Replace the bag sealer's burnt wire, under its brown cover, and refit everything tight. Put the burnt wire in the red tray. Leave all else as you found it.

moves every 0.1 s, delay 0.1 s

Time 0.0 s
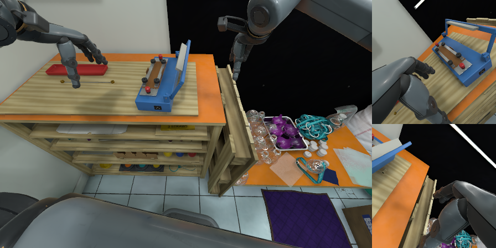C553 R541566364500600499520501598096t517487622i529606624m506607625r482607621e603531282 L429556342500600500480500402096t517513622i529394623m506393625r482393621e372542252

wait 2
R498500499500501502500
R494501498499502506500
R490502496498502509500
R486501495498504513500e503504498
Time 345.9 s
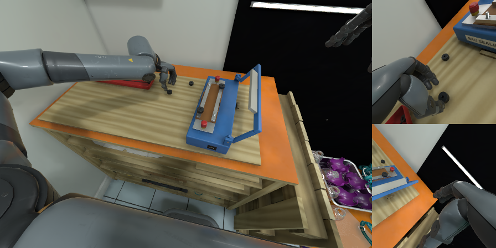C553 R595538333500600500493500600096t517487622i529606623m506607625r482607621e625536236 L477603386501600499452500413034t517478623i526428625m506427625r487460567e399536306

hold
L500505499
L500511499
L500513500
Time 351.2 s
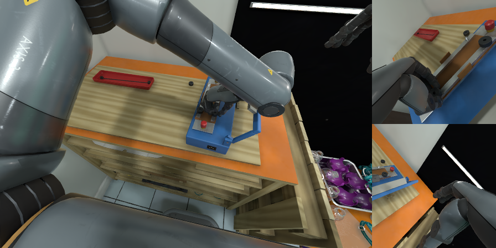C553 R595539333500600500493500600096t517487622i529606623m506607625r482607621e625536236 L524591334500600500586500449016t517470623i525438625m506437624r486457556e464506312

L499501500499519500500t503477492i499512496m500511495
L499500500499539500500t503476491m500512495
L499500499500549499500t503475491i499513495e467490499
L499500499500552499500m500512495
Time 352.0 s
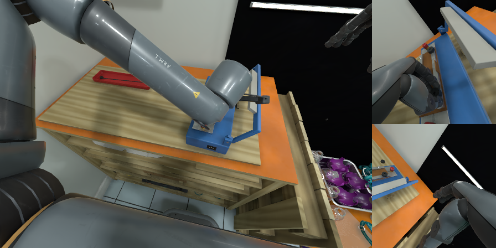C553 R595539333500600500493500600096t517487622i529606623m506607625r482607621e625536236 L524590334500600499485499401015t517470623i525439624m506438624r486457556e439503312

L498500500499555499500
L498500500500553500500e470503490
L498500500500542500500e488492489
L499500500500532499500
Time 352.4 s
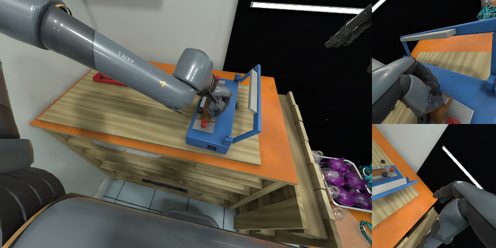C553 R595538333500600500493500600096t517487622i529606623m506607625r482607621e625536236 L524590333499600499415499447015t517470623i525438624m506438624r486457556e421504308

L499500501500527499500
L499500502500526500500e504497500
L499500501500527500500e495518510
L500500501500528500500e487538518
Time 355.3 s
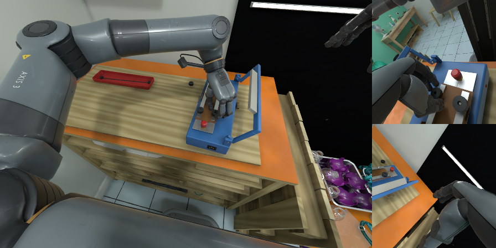C553 R595539333500600500493500600096t517487622i529606623m506607625r482607621e625536235 L523590334499600500438499578027t518476623i525432624m506432624r486457556e431532322

L500500499500450500500r500502508
L500500499500457499500t499499500e481465481
L501500499500465499500t499500500r500500504e496457481
L501500500501468500500e509449479
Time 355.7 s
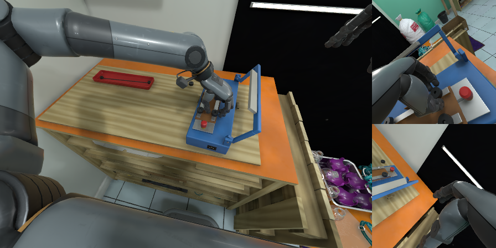C553 R595539333500600500493500600096t517487622i529606623m506607625r482607621e625536236 L523590334500600499400500510027t517475623i525431625m506432624r487460565e418515313

L500500500501470500500e517448477
L500499499500473499500r500500501e519457480
L499500499500476500500
L499500499500476500500
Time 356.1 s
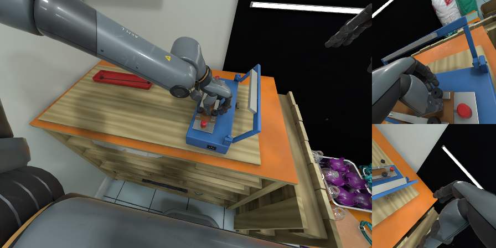C553 R595539333500600500493500600096t517487622i529606623m506607625r482607621e625536236 L523590334500600499404500472027t517475623i525431625m506432624r487460566e424499306

L500501501500475500500e496508504
L500500501500465499500
L501499500500453499500e517501507
L502499500500447500500
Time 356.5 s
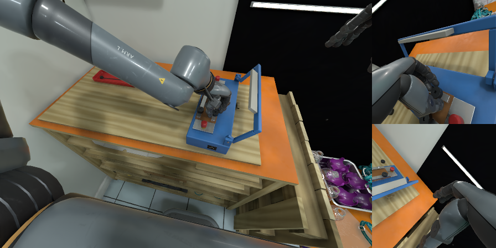C553 R595538333500600500493500600096t517487622i529606623m506607625r482607621e625535236 L523590333500600499431499428027t517475623i525431625m506432624r487460567e427500307

L502499500500446500500e546489504
L502500500500446500500
L501500501501445501500e555494500
L500500500500445501500
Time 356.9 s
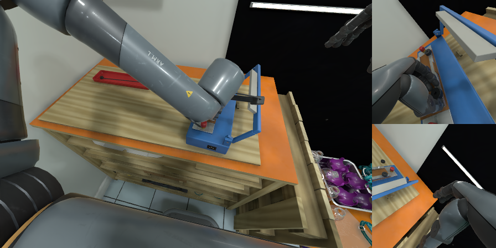C553 R595539333500600500493500600096t517487622i529606623m506607625r482607621e625536236 L524590334501600499505499400027t517475623i525431625m506432624r487460567e447497309

L500500499500445501500e548504498
L500501499499448501500
L500500499499453501500
L500500499499469501500
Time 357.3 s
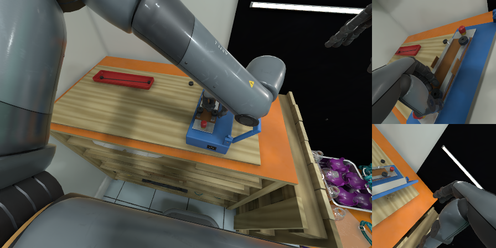C553 R595539333500600500493500600096t517487622i529606623m506607625r482607621e625535236 L523590335501600500575499434027t517475623i525431625m506432624r487460567e464501309

hold
L500500499500498500500
hold
hold
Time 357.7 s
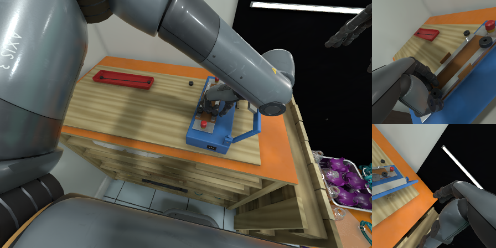C553 R595539333500600500493500600096t517487622i529606623m506607625r482607621e625536236 L523590334500600500586500449027t517475623i525431625m506432624r487460567e466502309

Lt500499500i500502500m500501500
Lt500495500i499506500m500505500
hold
L499500499t500496500i499506500m500505500
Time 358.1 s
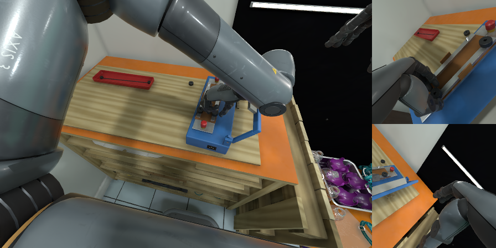C553 R595539333500600500493500600096t517487622i529606623m506607625r482607621e625536236 L524590334500600500586500449021t517473623i525435625m506435625r487460567e466502309

Lt500501500i500501500m500505500
Lm500505500
Lt500494499i500505499m500502499
Lt501486497i499509498m500504498r500500497
L500500500500501500500t502481495i499510497m500506497
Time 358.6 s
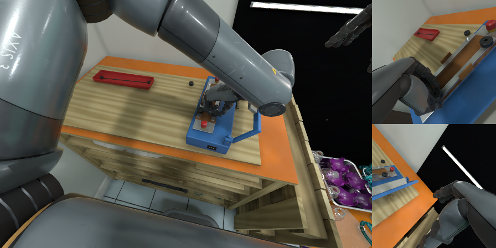C553 R595539333500600500493500600096t517487622i529606623m506607625r482607621e625536236 L523590334500600500586500449017t517471624i525437625m506438625r487460566e466501309

L500500500500516500500t501486496i499508497m500505497r500500497e492494498
L500500500500534500500r500500497
L499500499500546499500r500500497
L499500500500552499500t502485495i499509497m500506497r500500497e460491500
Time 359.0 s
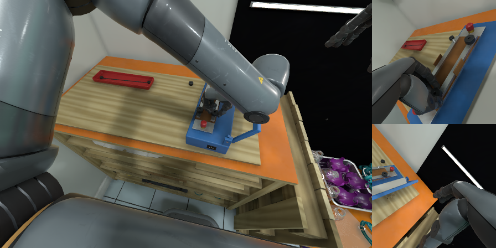C553 R595538333500600500493500600096t517487622i529606623m506607625r482607621e625536236 L523590334500600500564500423016t517470623i525437625m506438624r487460562e462499309

L499500500500553500500t502484495i499511497m500507497r500500497
L499500499500553500500t502481494m500508497e451500501
L499500500500554500500r500499497
L499500500500554500500i499512496e449510498
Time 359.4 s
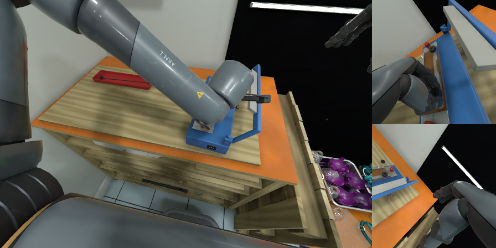C553 R595539333500600500493500600096t517487622i529606623m506607625r482607621e625536236 L523591334500600499478499403015t517470623i525437625m506439624r487460559e437499309

L499500500499554499500t501482494
L499500500499554500500r500499499e466506493
L499500500500543500500e487493490
L499500500500528499500
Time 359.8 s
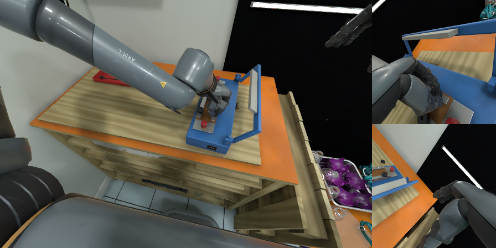C554 R595538333500600500493500600096t517487622i529606623m506607625r482607621e625535235 L524590333499600499420499440015t517469623i525437625m506438624r487458557e425501307

L499500500499522500500e509484491
L499500501499520500500
L499500501500519500500e505496499
L500500501501521500500e487523514
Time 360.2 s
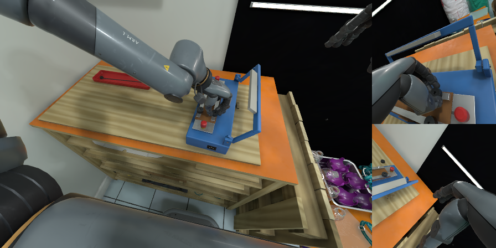C553 R595539333500600500493500600096t517487622i529606623m506607625r482607621e625536236 L523590334500600499404500473015t517469623i525438625m506438624r487458557e427495304

L500500501500526500500t501485496i499510497m500507497r500499500e476546524
L499500501500529500500t501486496i499508497m500505498
L499500501500530500500t502484495i499510497m500506497
L499500501500537501500t502482494i499512496m500508497
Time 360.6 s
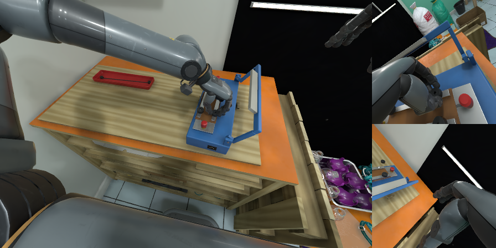C553 R595539333500600500493500600096t517487622i529606623m506607625r482607621e625535235 L524590333501600500400501508016t517470623i525437625m506438624r486457557e421510311

L499500501500547501500
L499500501500552500500e530532521
L500500501500553500500
L500500500500555500500e546519514
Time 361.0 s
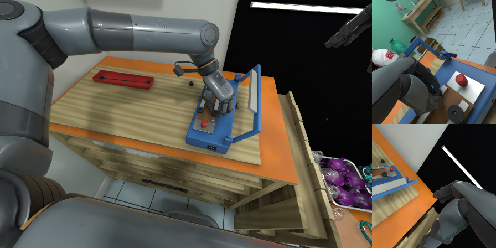C553 R595539333500600500493500600096t517487622i529606623m506607625r482607621e625536235 L523590334500600500437500578015t517469623i525437625m506438624r486457557e431528321

L500500500500554500500
L500500501501551501500e547509505
L500500500501548501500e543500500
L500500500501533501500
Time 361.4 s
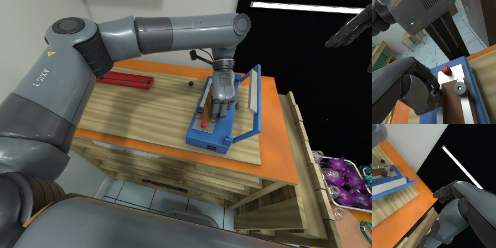C553 R595539333500600500493500600096t517487622i529606623m506607625r482607621e625535236 L523590334501600499509501600015t517470623i525438625m506439624r486457557e450532324

L500499500501514501500
hold
Lt500483495i499511497m500507497
Lt500488497i499508498m500504498
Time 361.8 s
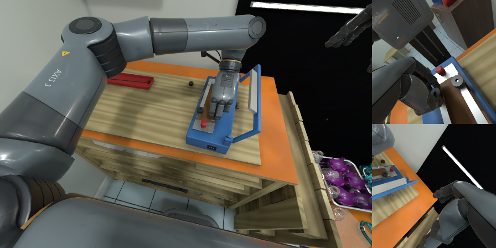C553 R595539333500600500493500600096t517487622i529606623m506607625r482607621e625535236 L523590334500600499522501598015t517470623i525438625m506439624r486457557e453532324

hold
Lt500492498i500505498m500503499
Lt500498500i500501500m500501500
L500500501501499500500t500501500i500499500m500499500
L500500500500498500500i500499500
L499500500500493500500t500502499i500499499m500498499
